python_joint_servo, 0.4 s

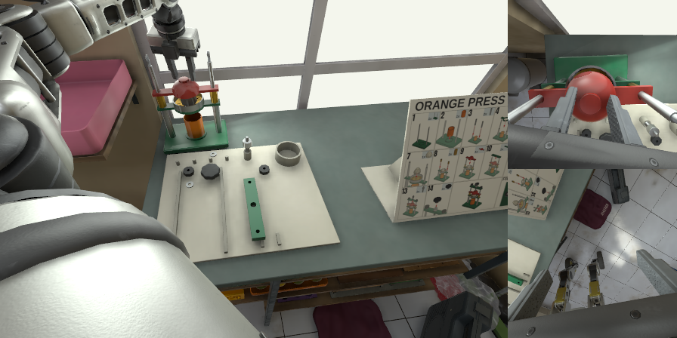R joints 124 33 -109 73 -63 99 -143, 505 -211 407, 0 0 -100, 0 -100 0, 110. L joints 84 76 -79 63 79 -83 -157, 448 620 227, 14 16 -98, 58 -81 -5, 40. Torso joints 469. Base. Head 41 48. Camera 99 52 540, 50 44 -74, 66 -75 0
right.servo_j([2.168, 0.578, -1.907, 1.277, -1.102, 1.720, -2.491])
right.gripper.move(0.110)
left.servo_j([1.459, 1.320, -1.385, 1.108, 1.385, -1.455, -2.735])
left.gripper.move(0.040)
torso.move(0.469)
base.move(0.000, 0.000, 0.000)
head.move(0.722, 0.837)

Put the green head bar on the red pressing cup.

right.servo_j([2.169, 0.580, -1.907, 1.281, -1.102, 1.720, -2.489])
left.servo_j([1.459, 1.362, -1.380, 1.184, 1.387, -1.470, -2.702])
base.move(0.000, 0.000, -0.001)
